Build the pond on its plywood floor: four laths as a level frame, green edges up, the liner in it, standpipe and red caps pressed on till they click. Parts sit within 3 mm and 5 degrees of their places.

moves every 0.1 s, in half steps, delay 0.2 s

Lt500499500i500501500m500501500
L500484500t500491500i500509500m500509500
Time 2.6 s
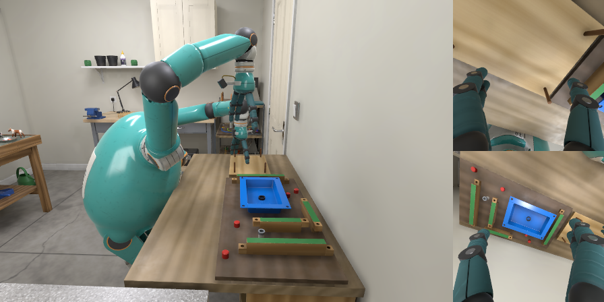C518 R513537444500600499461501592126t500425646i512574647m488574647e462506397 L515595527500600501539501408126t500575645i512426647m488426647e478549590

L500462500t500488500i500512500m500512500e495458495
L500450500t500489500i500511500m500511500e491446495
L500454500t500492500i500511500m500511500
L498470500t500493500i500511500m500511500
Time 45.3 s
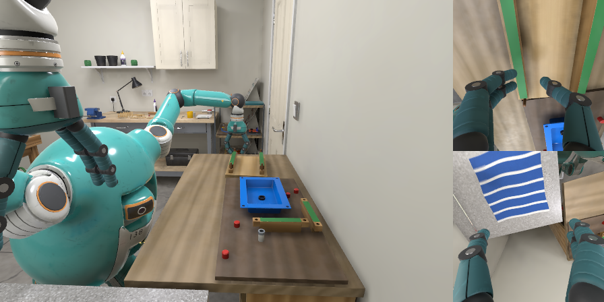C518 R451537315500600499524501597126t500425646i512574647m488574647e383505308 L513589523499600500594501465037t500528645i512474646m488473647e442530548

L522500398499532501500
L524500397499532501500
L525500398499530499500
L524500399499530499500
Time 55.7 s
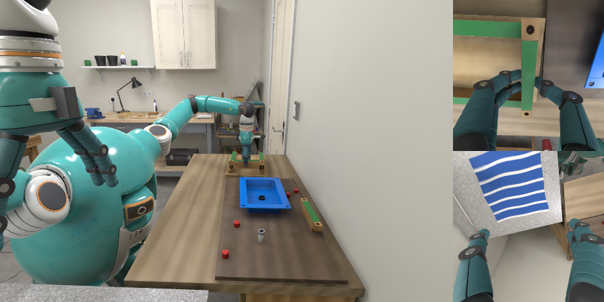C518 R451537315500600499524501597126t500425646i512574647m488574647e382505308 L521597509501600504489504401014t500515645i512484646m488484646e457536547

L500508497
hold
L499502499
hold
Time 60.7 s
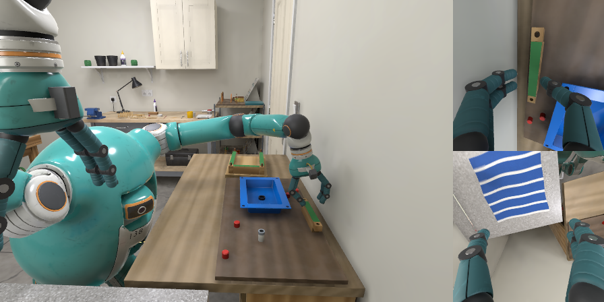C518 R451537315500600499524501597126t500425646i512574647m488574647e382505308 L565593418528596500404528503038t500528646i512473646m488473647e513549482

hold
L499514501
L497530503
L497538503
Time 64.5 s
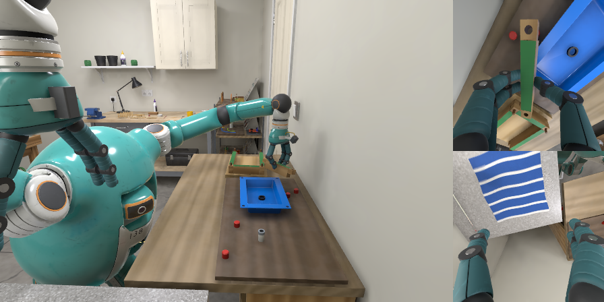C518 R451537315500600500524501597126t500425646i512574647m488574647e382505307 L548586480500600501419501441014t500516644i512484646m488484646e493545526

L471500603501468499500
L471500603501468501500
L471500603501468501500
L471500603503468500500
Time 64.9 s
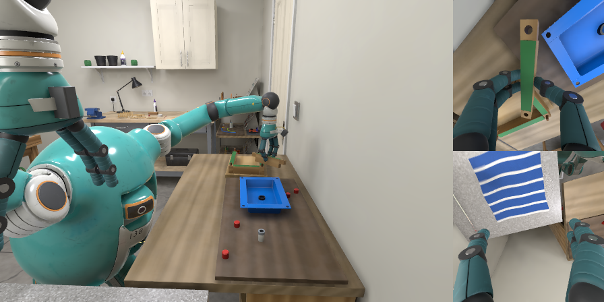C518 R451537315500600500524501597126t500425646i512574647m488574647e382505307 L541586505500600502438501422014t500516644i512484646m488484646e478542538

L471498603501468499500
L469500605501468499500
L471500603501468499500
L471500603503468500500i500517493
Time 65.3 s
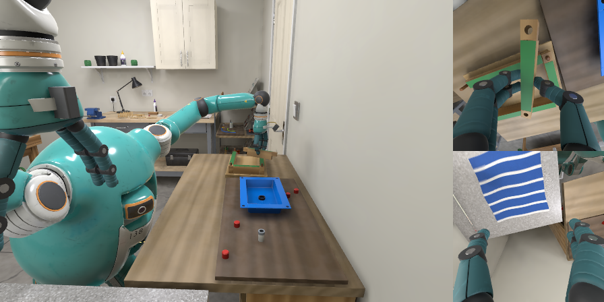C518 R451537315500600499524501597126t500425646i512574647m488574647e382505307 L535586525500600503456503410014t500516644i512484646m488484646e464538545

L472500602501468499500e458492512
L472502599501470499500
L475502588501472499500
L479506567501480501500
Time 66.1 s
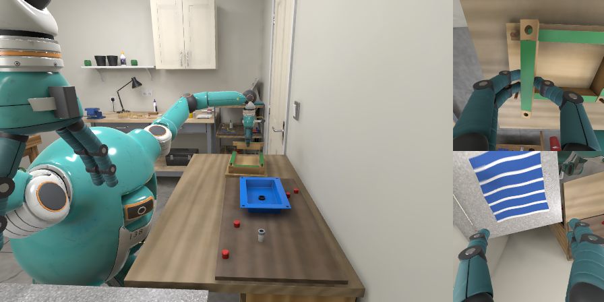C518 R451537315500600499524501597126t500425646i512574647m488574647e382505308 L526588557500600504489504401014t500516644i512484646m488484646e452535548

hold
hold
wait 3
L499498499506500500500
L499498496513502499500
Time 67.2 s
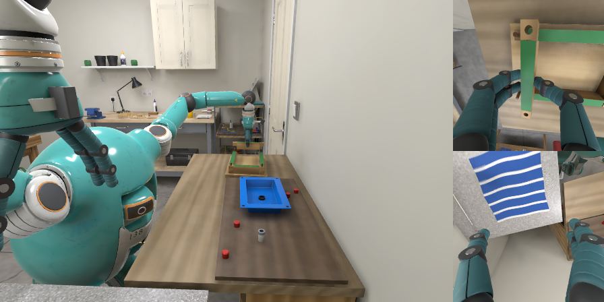C518 R451537315500600499524501597126t500425646i512574647m488574647e382505308 L526588557501599514488514402014t500516644i512484646m488484646e450534548

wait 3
L501500501
L500502506
L500504508
L501506510503500500500
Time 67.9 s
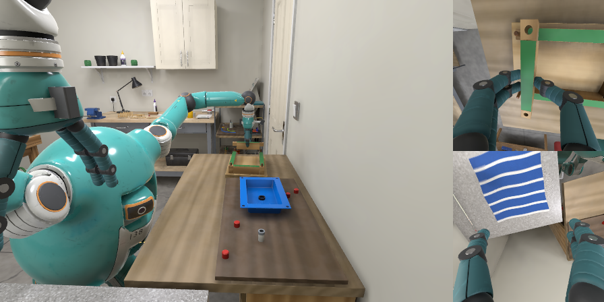C518 R451537315500600499524501597126t500425646i512574647m488574647e382505308 L526588557501599514489514402014t500516644i512484646m488484646e450534548

L501506510
L500504508
L500502508501500499500
L501504510
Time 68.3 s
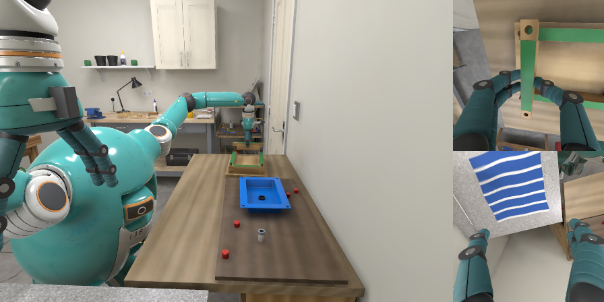C518 R451537315500600499524501597126t500425646i512574647m488574647e382505308 L526589559501599515488515402014t500516644i512484646m488484646e451534548

L500504511
L501504510
L500506508503500500500
L500506508
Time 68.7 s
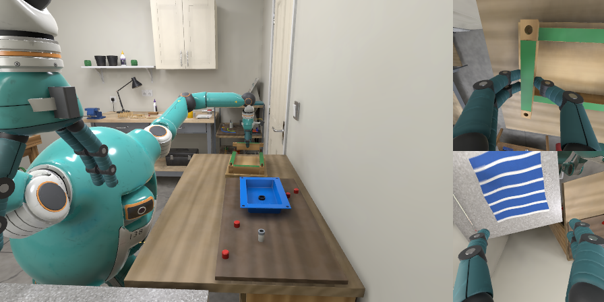C518 R451537315500600499524501597126t500425646i512574647m488574647e382505308 L526590561502599516488516402014t500516644i512484646m488484646e451534548

L499504510
L500504508
L501508507
L501510504
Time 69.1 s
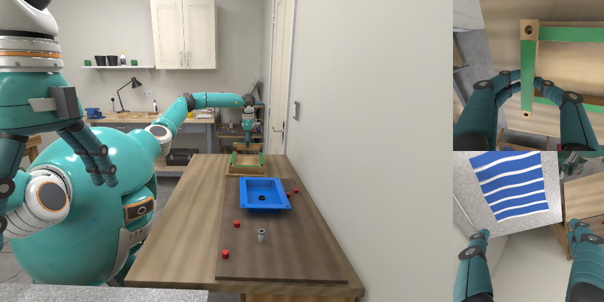C518 R451537315500600499524501597126t500425646i512574647m488574647e382505308 L526591563502599517488517402014t500516644i512484646m488484646e451534548

L501510501
L500508500
L500510500
L500510500
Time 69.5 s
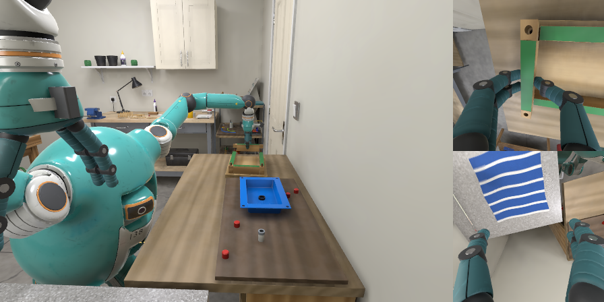C518 R451537315500600499524501597126t500425646i512574647m488574647e382505308 L527593564502599517488517402014t500516644i512484646m488484646e451534548

L500510500
L500510500
L500512500
L500512500
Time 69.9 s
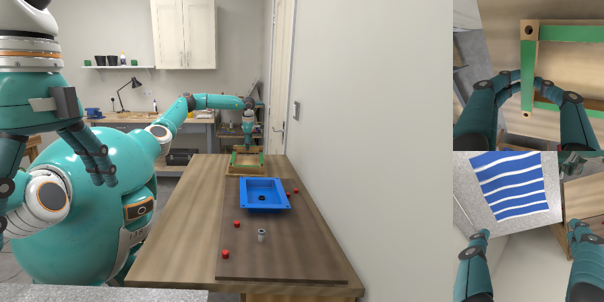C518 R451537315500600499524501597126t500425646i512574647m488574647e382505308 L526595564502599517488517402014t500516644i512484646m488484646e451534548

L501510501
L501510501
L500508500
hold
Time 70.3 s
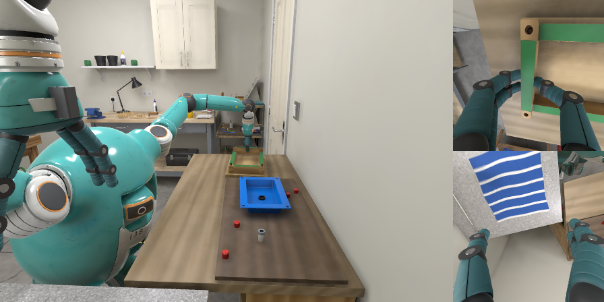C518 R451537315500600499524501597126t500425646i512574647m488574647e382505308 L526597564502599517488517402014t500516644i512484645m488484646e451534548

hold
hold
L500510503
L500518503
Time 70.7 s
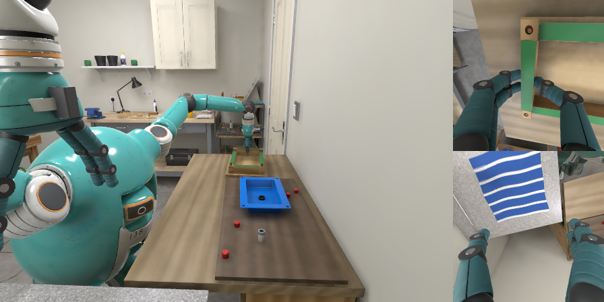C518 R451537315500600499524501597126t500425646i512574647m488574647e382505308 L526598564502599517488517402014t500516644i512484645m488484646e451534548

L500520500
L500514500t500484494i500513495m500512496
L501508501t500495498i500505499m500504499
Lt500501500i500499500m500499500
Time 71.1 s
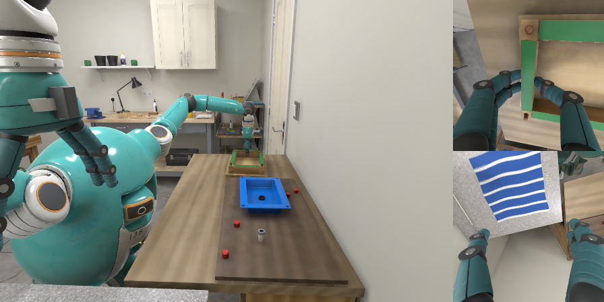C518 R451537315500600499524501597126t500425646i512574647m488574647e382505308 L526602564502599517488517402015t500516645i512484645m488485646e451535548

Lt500502500i500498500m500498500
L500502500t500502500i500496500m500497500
Lt500503500i500496500m500496500
Li500497500
Lt500502500
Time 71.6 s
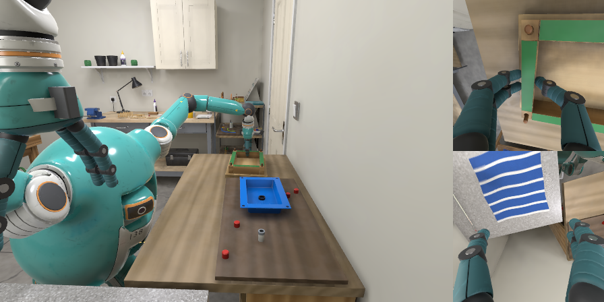C518 R451537315500600499524501597126t500425646i512574647m488574647e382505308 L526602564502599517488517402023t500520645i512480646m488481646e451535548

Lt500502500i500499500m500498500
Lt500502500i500498501
Lt500502500m500498501
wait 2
L500474500t500503500i500497500m500497500
L500450494m500498500
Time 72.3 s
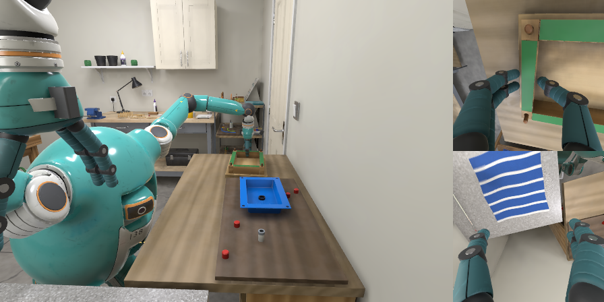C518 R451537315500600499524501597126t500425646i512574647m488574647e382505308 L526602564502599517488517402029t500524645i512478647m488477647e451535548

L501440467490500501500
L503446438480500503500
L507466414477498503500
L505490401482498502500
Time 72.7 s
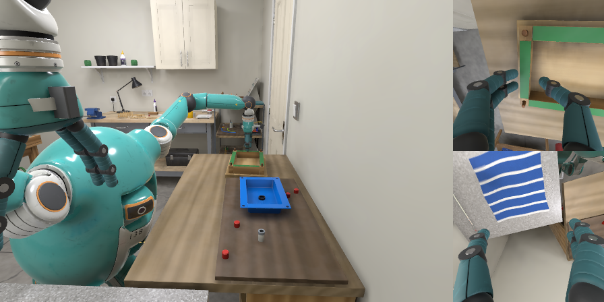C518 R451537315500600499524501597126t500425646i512574647m488574647e382505308 L527590555501600508489508401034t500526645i512475647m488475647e451534548

L507500394489498500500
L507500391493498501500
L507500391
L508500392499498501500
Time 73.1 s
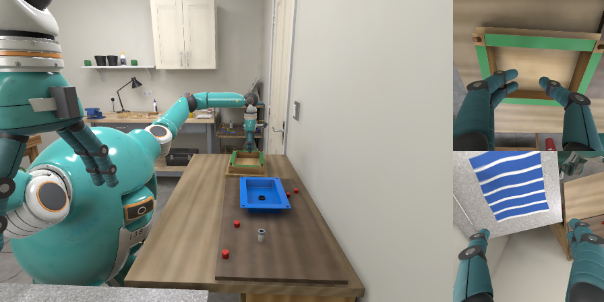C518 R451537315500600499524501597126t500425646i512574647m488574647e382505308 L528589535500600501490501401034t500526645i512475647m488475647e454535547

L507500394
L505500392500498500500
L505500392
L507500394500498500500e559516477
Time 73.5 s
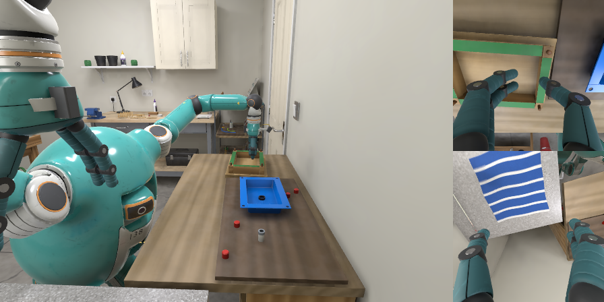C518 R451537315500600499524501597126t500425646i512574647m488574647e382505308 L529589509500600501491501400034t500526645i512475647m488475647e463538545

L507500391e563512470
L507500391497498500500
L507502391499496501500
L507500394
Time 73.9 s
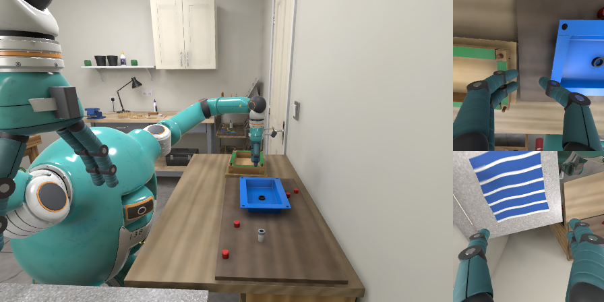C518 R451537315500600499524501597126t500425646i512574647m488574647e383506308 L530589485500600501493501400034t500526645i512475647m488475647e477541539

L505500392500498500500
L505502392
L505508398e559508437
L507514408499498499500e551504438
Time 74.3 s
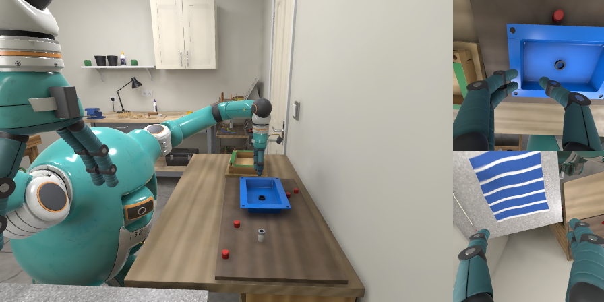C518 R451537315500600499524501597126t500425646i512574647m488574647e383505308 L531590462500600501495501400034t500526645i512475647m488475647e492544527

L505522441
L501526470
L500518492499500501500
hold
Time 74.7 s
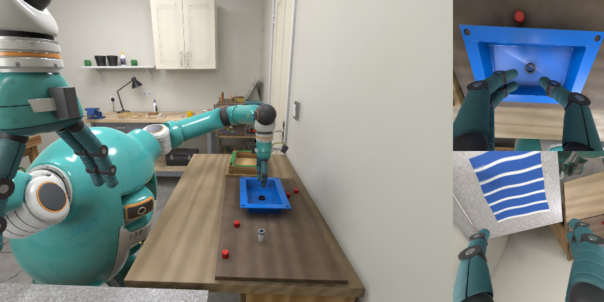C518 R451537315500600499524501597126t500425646i512574647m488574647e383505308 L532594451500600501496501400034t500526645i512475647m488475647e500546517

hold
hold
hold
L499518499
L499536499
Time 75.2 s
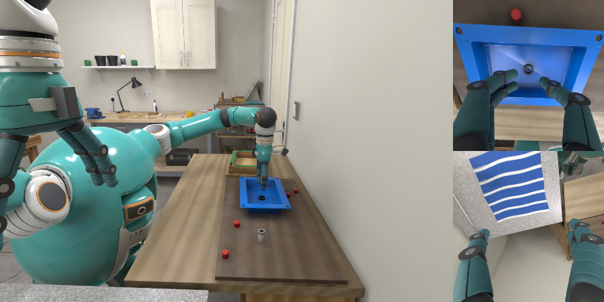C518 R451537315500600499524501597126t500425646i512574647m488574647e382505308 L532595451500600501496501400034t500526645i512475647m488475647e500546517

L499544499500498500500
L499542499
L500538500
L500532500
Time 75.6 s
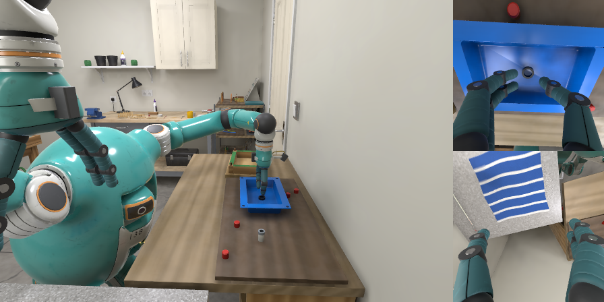C518 R451537315500600499524501597126t500425646i512574647m488574647e382505308 L532602451500600501496501400034t500526645i512475647m488475647e500550518

L500520500
hold
Lt500496500i500504500m500504500
Li500505500m500505500
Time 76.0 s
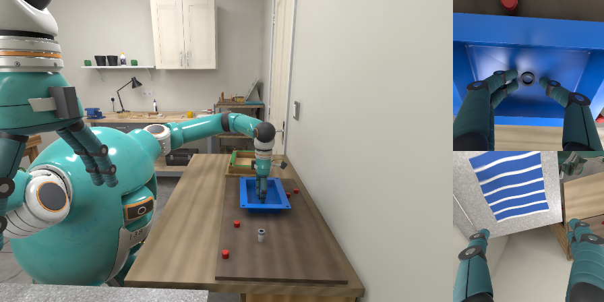C518 R451537315500600499524501597126t500425646i512574647m488574647e382505308 L532607451500600501496501400034t500526645i512475646m488476646e500551518

Lt500495500
Lt500496500i500505500m500505500
Lt500496500i500505500m500505500
Lt500496500
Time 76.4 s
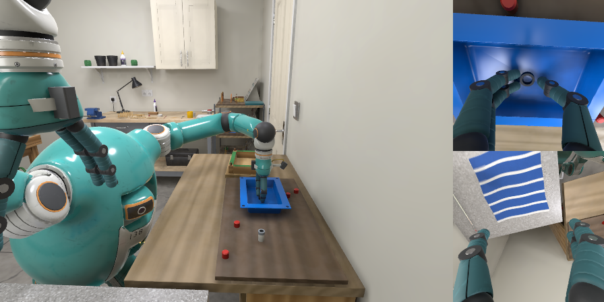C518 R451537315500600499524501597126t500425646i512574647m488574647e383505308 L532607451500600501496501400025t500522645i512480646m488480646e500551518

Lt500496500i500505500m500504500
Lt500496500i500505500m500505500
Lt500498500i500499500m500500501
Lt500492497i500506498m500506498
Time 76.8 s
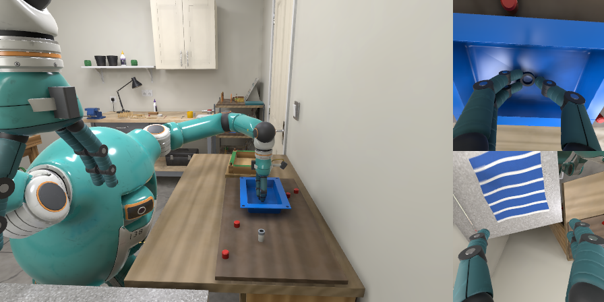C518 R451537315500600499524501597126t500425646i512574647m488574647e383505308 L532607451500600501496501400018t500518645i512483647m488483647e500551518

Lt500484493i500512495m500512495
Lt500478489i500518492m500518492
Li500517493
Li500517493
Lt500486494i500513495m500513495
Li500513495m500512495
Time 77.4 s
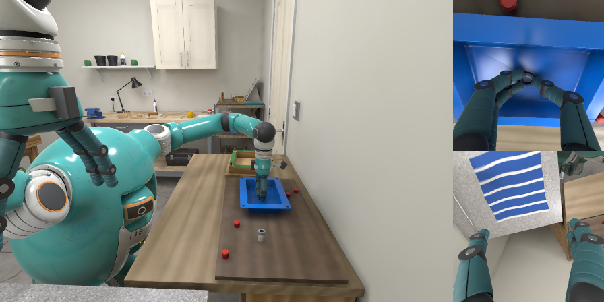C518 R451537315500600499524501597126t500425646i512574647m488574647e382505308 L532607451500600501496501400006t500511642i512487645m488488645e500551518

Lt500486494m500513495
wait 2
L500484500
L499456504
L499426521
L495418545500502500500
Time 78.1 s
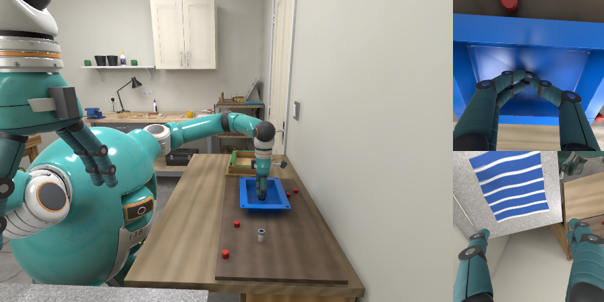C518 R452537315499600499524501597126t500425646i512574647m488574647e383505308 L532603451500600501496501400006t500511643i512488645m488488645e500550518

L493436572t500484491i500513494m500513494
L491460592500502500500
L491480603500502500500
L489492605
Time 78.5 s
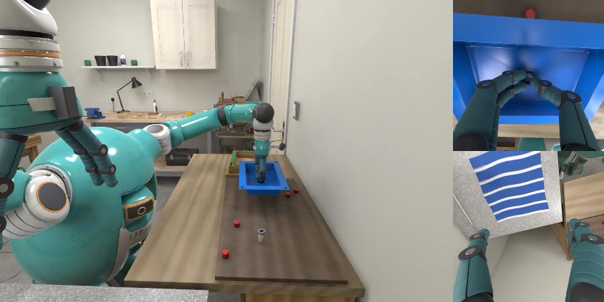C518 R451537315500600499524501597126t500425646i512574647m488574647e382505308 L531590462500600500495500400006t500512643i512488645m488488645e492544527

L491498606500502500500
L489500605500504500500
L489498605
L489498605503502500500
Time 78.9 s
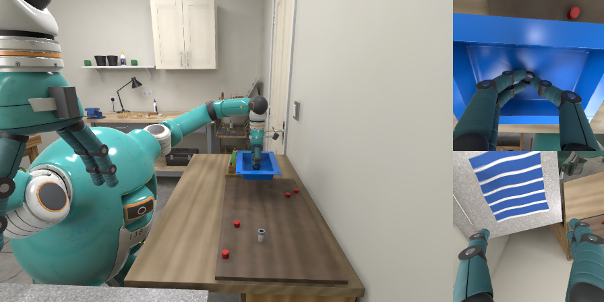C518 R451537315500600500524501597126t500425646i512574647m488574647e382505308 L529588485500600500494500400006t500512643i512488645m488488645e476541540

L491500606
L489500608501502501500
L489500605500502500500
L491500603500502500500
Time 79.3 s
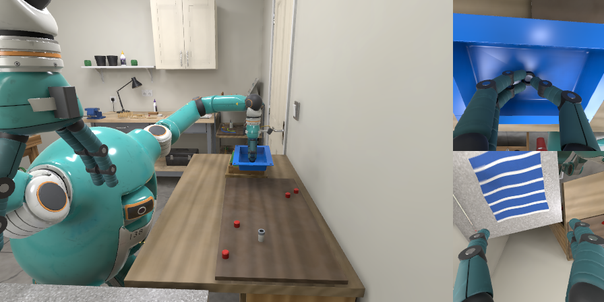C518 R451537315500600499524501597126t500425646i512574647m488574647e382505308 L526588511500600500492500400006t500512643i512488645m488488645e461537546

L491504598500502500500e459494510
L491508589501502499500
L495514562501502499500
L497520534
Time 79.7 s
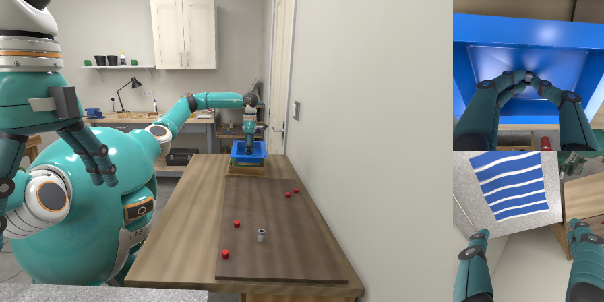C518 R451537315500600499524501597126t500425646i512574647m488574647e382505308 L524589532500600500490500400006t500512643i512488645m488488645e451534548

L499514513
hold
hold
hold
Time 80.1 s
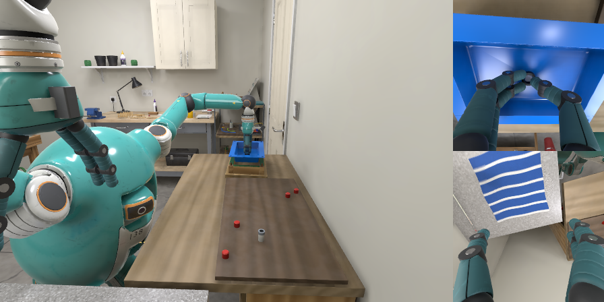C518 R451537315500600499524501597126t500425646i512574647m488574647e382505308 L524592537500600500490500401006t500512643i512488645m488488645e450534548

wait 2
L501502499497500500500
L500506500496500501500
L500506500496500501500
L500506500
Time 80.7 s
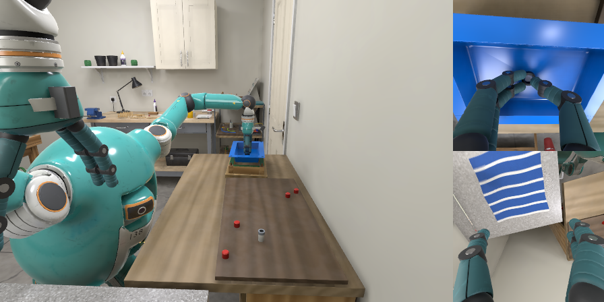C518 R451537315500600499524501597126t500425646i512574647m488574647e382505308 L524593537500600499490499401006t500512643i512488645m488488645e450534548

L500508500499502501500
L500510500
L500510500
L500510500
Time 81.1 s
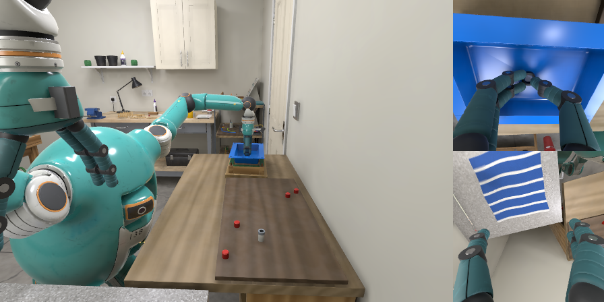C518 R451537315500600499524501597126t500425646i512574647m488574647e382505308 L524595537499600498489497401006t500512643i512488645m488488645e451534548

L500510500
L500506500
L500502500
hold
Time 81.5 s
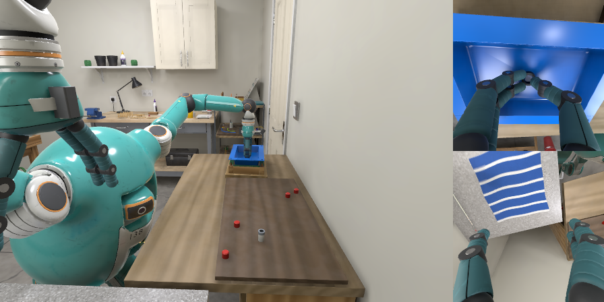C518 R451537315500600499524501597126t500425646i512574647m488574647e382505308 L524597537499600498489497401006t500512643i512488645m488488645e451534548

hold
L499502501
L500506500
L500508500
L500508500
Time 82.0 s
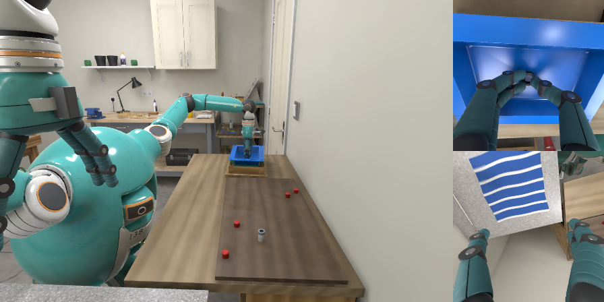C518 R451537315500600499524501597126t500425646i512574647m488574647e382505308 L524597537499600498489497401006t500512643i512488645m488488645e451534548

L500508500
L500510500
L500510500
L500508500
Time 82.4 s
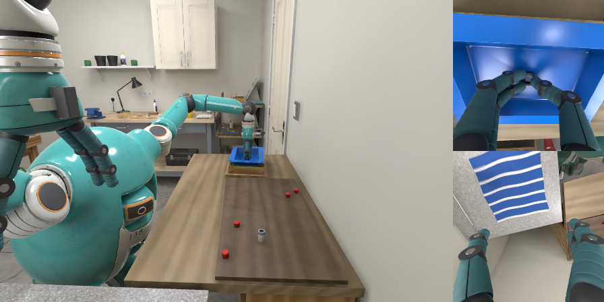C518 R451537315500600499524501597126t500425646i512574647m488574647e382505308 L524600537499600498489497401006t500512643i512488645m488488645e451535548

L499508499
L499510499
L500510500
L500510500
